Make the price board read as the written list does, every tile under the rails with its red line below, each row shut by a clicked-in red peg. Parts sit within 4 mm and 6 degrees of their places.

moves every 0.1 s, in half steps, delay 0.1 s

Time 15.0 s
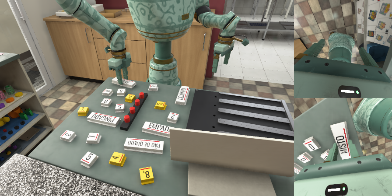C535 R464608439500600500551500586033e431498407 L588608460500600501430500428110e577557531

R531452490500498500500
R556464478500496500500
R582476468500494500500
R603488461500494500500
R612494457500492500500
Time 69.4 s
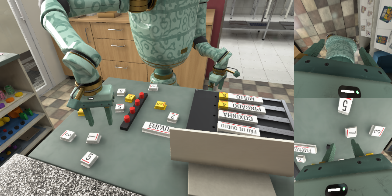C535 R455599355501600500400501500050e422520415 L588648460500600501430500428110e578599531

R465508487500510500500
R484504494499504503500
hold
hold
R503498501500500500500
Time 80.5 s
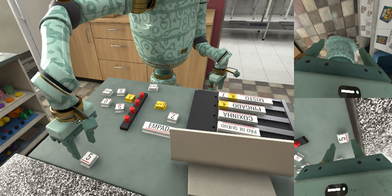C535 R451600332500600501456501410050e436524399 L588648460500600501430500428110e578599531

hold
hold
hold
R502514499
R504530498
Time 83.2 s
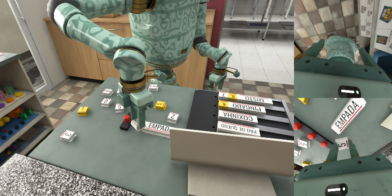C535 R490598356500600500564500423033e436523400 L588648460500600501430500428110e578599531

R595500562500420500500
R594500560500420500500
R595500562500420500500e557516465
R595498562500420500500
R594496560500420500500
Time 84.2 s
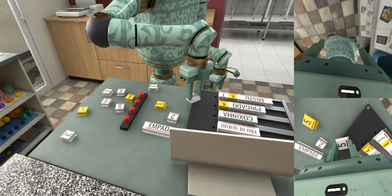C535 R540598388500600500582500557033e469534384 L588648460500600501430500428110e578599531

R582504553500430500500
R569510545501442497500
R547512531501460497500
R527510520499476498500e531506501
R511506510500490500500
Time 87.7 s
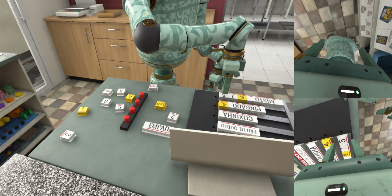C535 R571599398501600500533500595050e499540383 L588648460500600501430500428110e578599531

hold
hold
B501501499
B503507492
B507519480
B513532466
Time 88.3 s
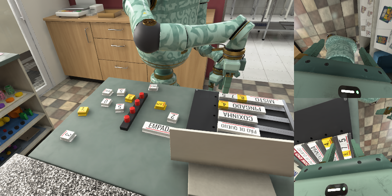C535 R571599397501600500533499594050e500539384 L588647460500600501429501429110e579599531

B518543453
B521551444
B524556439
B524556438
B523553441
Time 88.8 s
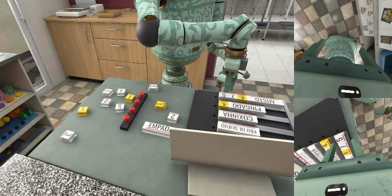C535 R573599399501600500549500587050e501539398 L601648457500600501418500442110e604599529

B520547449
B515537460
B509524474
B504511488
hold
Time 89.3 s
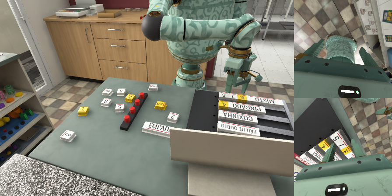C535 R577599400500600500563500578050e504539410 L614648453500600501410500456110e628599523

hold
hold
hold
R487498501500510500500
R470498503500524500500
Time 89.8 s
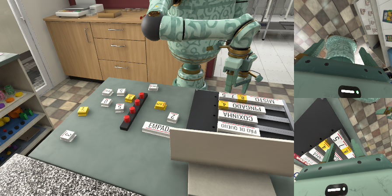C535 R576599400501600500563500577050e504539411 L614648453500600501410500457110e628599523

R445498506500544500500
R424500507500562500500
R406500506500576500500
R398500508502584499500
R394500509502586499500
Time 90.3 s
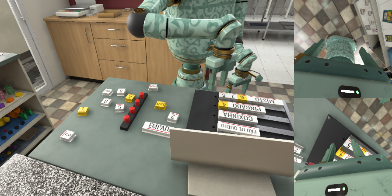C535 R561599401501600499590500543050e489536415 L613648453500600501410500457110e628599523

R394500509502586499500
R395500507501586502500
R395500507503588501500
R393500508503588501500
R394500509500586500500
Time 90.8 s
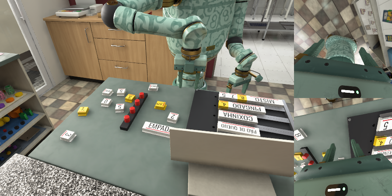C535 R533599403501600499594499465050e466531429 L613648453500600501410500457110e628599523

R394500509500586500500
R394498509502586499500
R394500509503588501500
R395500507501586502500
R395500507500586500500
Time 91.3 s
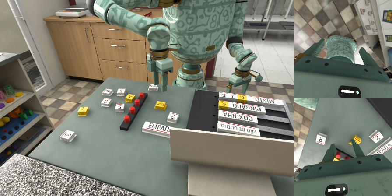C535 R505599405500600500541499409050e450524448 L613648453500600501410500457110e628599523

R398498508500584500500e472478568
R407502508502576499500e479486558
R423506505502562499500
R447508505500544500500
R467508504501528502500
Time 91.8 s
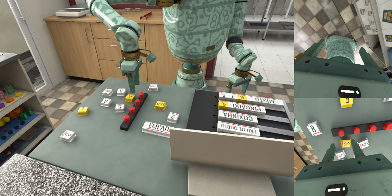C535 R480599407501600500471500404050e444518464 L613647453500600501410500457110e628599523

R486504502
R496500500
R500498500500500500500
hold
R500502500
R502516499
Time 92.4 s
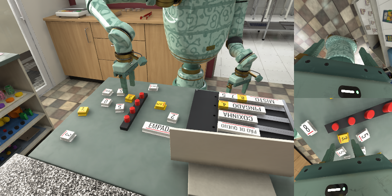C535 R476600407500600500459500409050e443517466 L613648453500600501410500457110e628599523

R503530497
R501540497
R499542498
R500530500
R500518500498500501460
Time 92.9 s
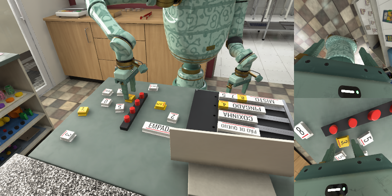C535 R476608407500600501459500409050e444519462 L613648453500600501410500457110e628599523

R500508500498500501460
R501504502500500500460
R501502502500500500490
R501502502500500500490
R500502500500500500490
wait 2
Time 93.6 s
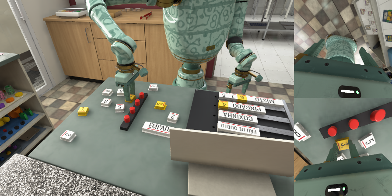C535 R476611407500600500459500409033e444519461 L613648453500600501410500457110e628599523

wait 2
R501482502
R502462499
R512450492
R529454482
R556462463500498500500
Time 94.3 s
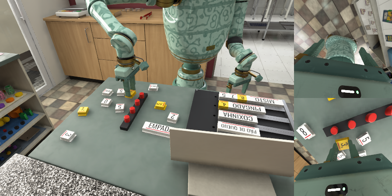C535 R478603406500600500459500409033e444518463 L613648453500600501410500457110e628599523

R580474445
R599486434500496500500
R608494428
R610498427498496501500
R610498427497496499500e573530406
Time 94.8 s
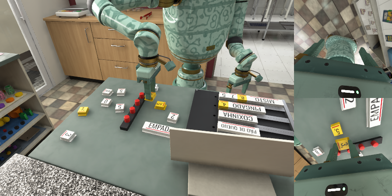C535 R501599390500600500461500408033e452525445 L613648453500600501410500457110e628599523

R610498427497496499500
R610496427498496501500
R610498427498496501500
R608500428497496499500
R598504435
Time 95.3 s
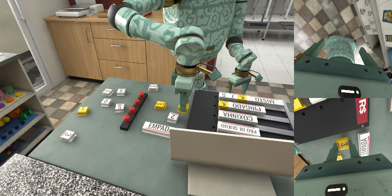C535 R529598371499600500465500406033e475532421 L613648453500600501410500457110e628599523

R582508444497498499500
R558512460498498501500
R535512475
R515508489
hold
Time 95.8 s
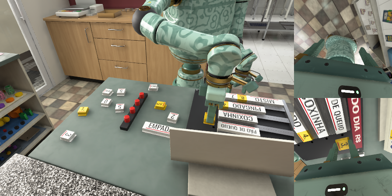C535 R546601359499600500466500406033e497535412 L613648453500600501410500457110e628599523

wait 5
R498500501
hold
hold
hold
R504506500500498500500
R508516498501498497500
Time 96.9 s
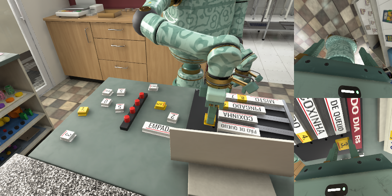C535 R546601359499600500466499406033e497536412 L613648453500600501410500457110e628599523

R510524498
R507524497500498500500
R504518500
R503512501
R506506499
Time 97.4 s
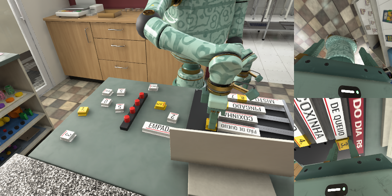C535 R548607359500600500468500405033e500538411 L613648453500600501410500457110e628599523

R514500496
R529500491
R538500487
R536500488
R525500493
